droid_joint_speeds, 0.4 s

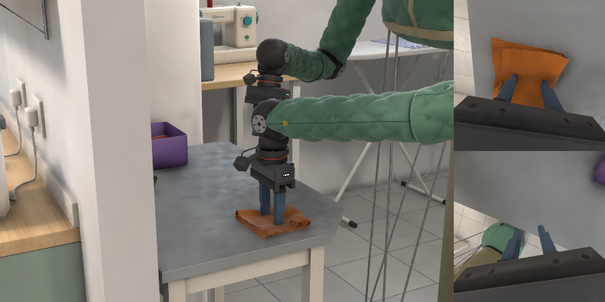R joints 1 37 -36 130 29 -89 5, 480 -144 93, 19 19 -96, 71 -70 0, 35. L joints 37 49 -73 111 50 -79 70, 583 219 16, 0 0 -100, 17 -99 0, 48. Torso joints 891. Base. Camera 1019 1442 560, -25 -92 -30, -96 27 -2

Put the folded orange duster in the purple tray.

[0.00, 0.00, 0.00, 0.00, 0.00, 0.00, 0.00, 0.68, 0.00, 0.02, 0.00, -0.01, 0.01, 0.01, -0.02, 0.56, 0.000, 0.000, 0.000, 0.000]
